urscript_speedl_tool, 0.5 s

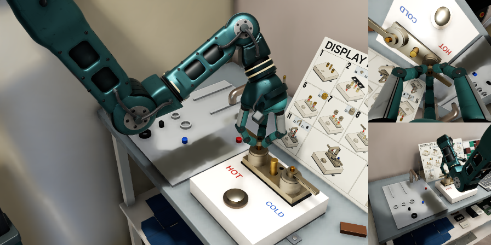R 146 566 700, 0 100 0, -68 0 73, 14, tips 0 -14 151, 14 8 152, -14 8 151. Base. Camera 693, -2 59 80, 100 4 0

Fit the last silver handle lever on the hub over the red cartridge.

speedl(in_tool([0.000, -0.001, 0.023, 0.00, 0.00, 0.00]), a=5)
rq_move(255)
set_thumb([0.000, 0.000, 0.000])
set_index([0.000, 0.000, 0.000])
set_middle([0.000, 0.000, 0.000])
set_base([0.000, 0.000, 0.000])
